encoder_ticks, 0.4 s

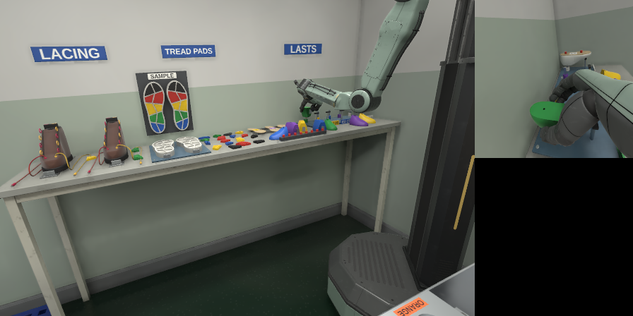R joints 36 14 93 -50 -78 116, 472 -493 918, 41 -56 -72, -76 -64 6, 58, tips 19 17 148, 30 94 150, 9 94 150, -13 49 79. Torso joints 671. Base. Camera 292 1084 1111, 38 -87 -31, -92 -38 -7
2455,2205,3106,1476,1162,3364,58,19,17,148,30,94,150,9,94,150,-13,49,79,671,0,0,2048

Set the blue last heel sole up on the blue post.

2445,2190,3186,1482,1124,3309,58,19,17,148,30,96,149,8,96,150,-13,49,79,671,0,0,2048
